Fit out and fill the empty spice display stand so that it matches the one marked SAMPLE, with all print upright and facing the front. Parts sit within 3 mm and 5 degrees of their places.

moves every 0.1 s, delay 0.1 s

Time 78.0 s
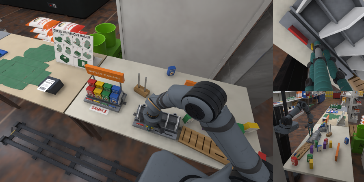C554 R523694316500600500535500594024e546574290

hold
R500492500
R500483500
R500474500
R501469500500500500504
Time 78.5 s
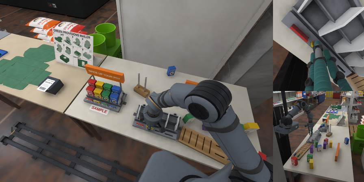C554 R523687316500600500535500594024e548569288

R505474499
R512484496
R522493493500501500500
R532498490500502500500
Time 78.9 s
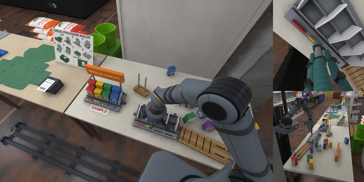C554 R528679315500600500535500594028e554563284

R542499487e525494485
R549500485499502499500e528492484
R553500484
R553501484500502500500
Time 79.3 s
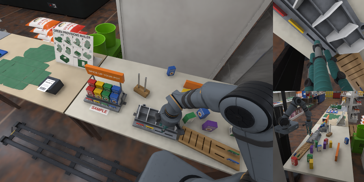C554 R548680308500600500538500593028e565559278

R553501484500502500500
R553500484500502499500
R553501484499502499500
R552503485499502499500
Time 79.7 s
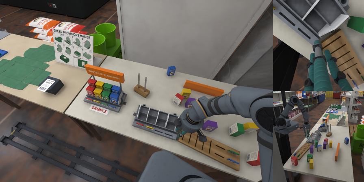C554 R570680301499600500540500592028e578556272

R553505485499502499500
R553505484500502499500
R553505484500502499500e530502488
R553505484500502499500e530504486
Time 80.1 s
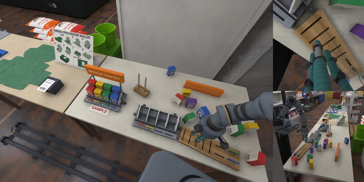C554 R593682293499600500543500590028e592556267

R553506484500502499500
R553506484500502499500
R553506485500502499500
R553505485500502499500
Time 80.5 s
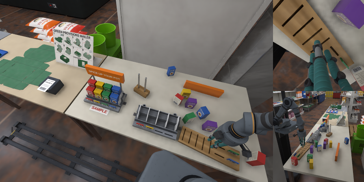C554 R615685286499600500545500589028e606558262

R551505485500502499500
R548505486500502499500
R541505488499502498500
R533505491
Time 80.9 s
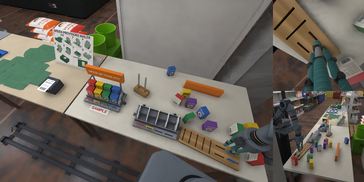C554 R635687279499600500548500588028e618562258

R523504494500501499500
R514504497
R507502499
hold
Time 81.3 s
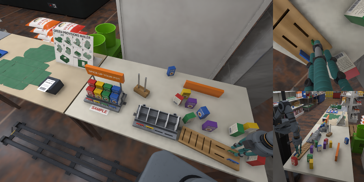C554 R642689277499600500549500587028e623564256

hold
R499500500
R499502500
R499508500
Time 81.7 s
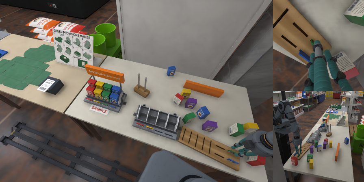C554 R642689277500600500549500587028e623564256

R499514500
R499515500
R499514500500500500480e503511504
R500509500e501507501
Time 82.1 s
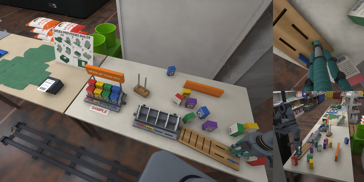C554 R642695277500600500549500587027e625568259

Re500504499
R500500501
hold
hold
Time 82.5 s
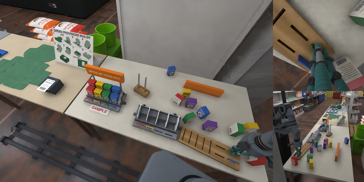C554 R642695278500600500549500587011e625569259

hold
R500492500500500500497
R500484500
R497476501
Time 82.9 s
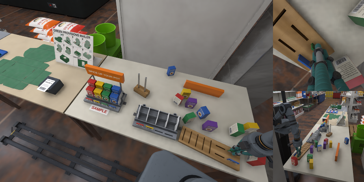C554 R642692278500600500549500587010e623566257

R491472502
R479478506500499500500
R467488510
R456495514499498500500
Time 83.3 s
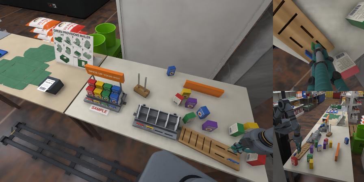C554 R633683280500600500548499588010e615559256

R450497515
R447498515500498501500
R447498515500497501500
R448498516500497501500
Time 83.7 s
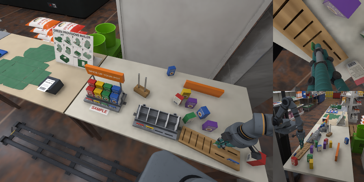C554 R612682287501600500545500589010e602556263

R448498516500498501500e469499509
R447498516500498501500e469499509
R447497515500498501500
R447497516500498501500
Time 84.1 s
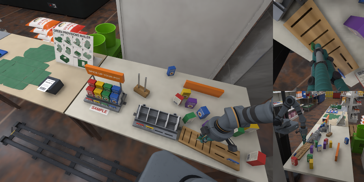C554 R590681294501600500542500591010e589555268

R447498517500498501500
R447499516500498502500
R447500516500497502500
R448503516500497501500
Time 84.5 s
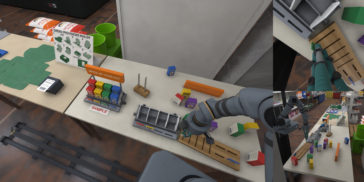C554 R567680302501600500539500592010e576556273

R448506516
R450509515501498501500e471513512
R454510513501498501500
R462511510500498501500
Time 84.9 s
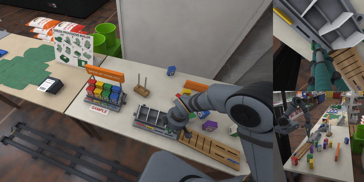C554 R546684308501600500536500593010e563562280

R472513509
R484513506
R493511502501499501500
R498506500
